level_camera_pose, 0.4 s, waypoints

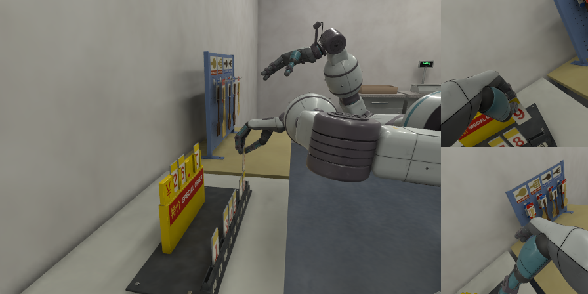R 226 37 1220, -70 58 -42, -48 5 88, 119, tips 21 -14 152, 30 130 154, 6 130 155. L 98 309 1030, -40 91 10, 88 41 -22, 0, tips 25 -65 147, 30 -82 156, 5 -82 155. Camera 482, -1 27 96, 100 2 0
R557509555430558458452505588119t500500500i500500500m500500500 L524577507460591510588541478000t500500500i500500500m500500500

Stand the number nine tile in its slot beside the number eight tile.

L526590507461591511589541478000t502485492i500510498m500505499
